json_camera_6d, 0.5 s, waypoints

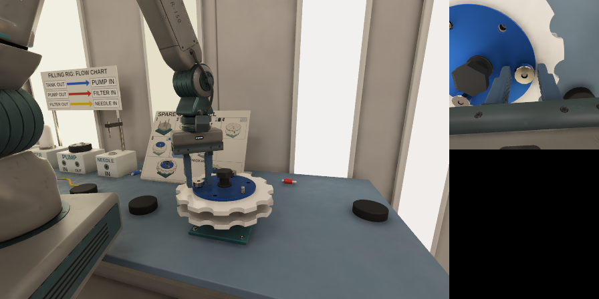R -61 73 521, 2 97 23, -94 10 -33, 35. Base. Camera 1172, -2 -97 -23
{"arm": {"position": [-0.061, 0.073, 0.521], "rotation": [0.345, 0.208, -0.915, -0.938, 0.098, -0.331], "gripper": 0.035}, "base": [0.000, 0.000, 0.000]}

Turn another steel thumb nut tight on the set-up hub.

{"arm": {"position": [-0.061, 0.073, 0.522], "rotation": [0.975, 0.031, -0.220, -0.221, 0.228, -0.948], "gripper": 0.035}, "base": [0.000, 0.000, 0.000]}
